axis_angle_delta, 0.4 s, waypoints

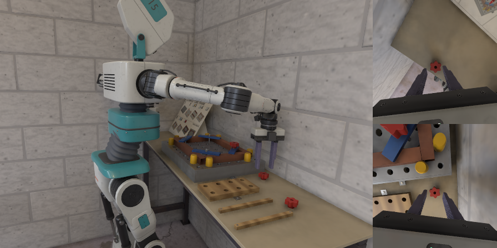R 467 -434 61, 0 0 -100, 90 -43 0, 52. L 309 417 52, -1 0 -100, 57 -82 0, 52. Base. Camera -353 -1058 424, 54 82 -19, 84 -54 3

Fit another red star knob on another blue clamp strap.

right position: 0.0 0.0 -0.9; rotation: -0.33 -0.92 -0.21 0.3
left position: 0.0 0.0 0.0
base: 0.0 0.0 0.0
